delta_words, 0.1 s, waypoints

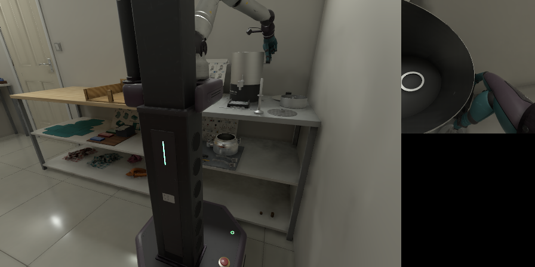R 417 8 1236, 18 98 -7, 37 0 93, 96, tips 15 -9 124, 23 102 125, 6 101 125, -10 43 56, -22 42 51. Base. Camera 1044, -1 37 93, 100 2 0

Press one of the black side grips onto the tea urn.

R down 13 near 1 tipaway 0 close 15t502548500i499477503m500478500r500499500l501499501 B500500500
